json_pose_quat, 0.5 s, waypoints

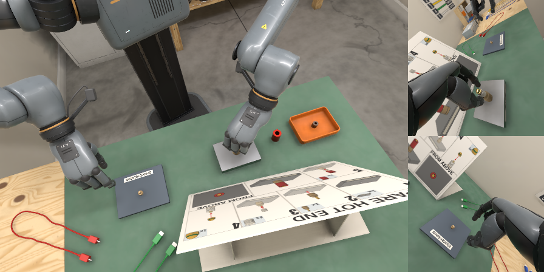R 482 -306 144, 5 -1 -100, 100 -8 5, 24, tips 17 18 123, 26 74 125, 6 44 75, -13 41 67. L 565 25 88, 0 -4 -100, -36 93 -4, 12, tips 16 -26 124, 25 -66 125, 6 -44 74, -13 -40 66. Base. Camera 782 -133 653, -45 14 -88, 50 86 -11
{"right": {"position": [0.482, -0.306, 0.144], "rotation": [0.020, 0.736, 0.676, 0.013], "gripper": 0.024, "thumb": [0.017, 0.018, 0.123], "index": [0.026, 0.074, 0.125], "middle": [0.006, 0.044, 0.075], "ring": [-0.013, 0.041, 0.067]}, "left": {"position": [0.565, 0.025, 0.088], "rotation": [0.003, 0.183, -0.983, 0.019], "gripper": 0.012, "thumb": [0.016, -0.026, 0.124], "index": [0.025, -0.066, 0.125], "middle": [0.006, -0.044, 0.074], "ring": [-0.013, -0.040, 0.066]}, "base": [0.000, 0.000, 0.000]}

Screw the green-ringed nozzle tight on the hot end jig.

{"right": {"position": [0.483, -0.306, 0.143], "rotation": [0.019, 0.734, 0.678, 0.012], "thumb": [0.017, 0.019, 0.123]}, "left": {"position": [0.561, 0.027, 0.088], "rotation": [-0.008, 0.514, -0.858, 0.019], "thumb": [0.016, -0.027, 0.124], "index": [0.026, -0.066, 0.125]}}
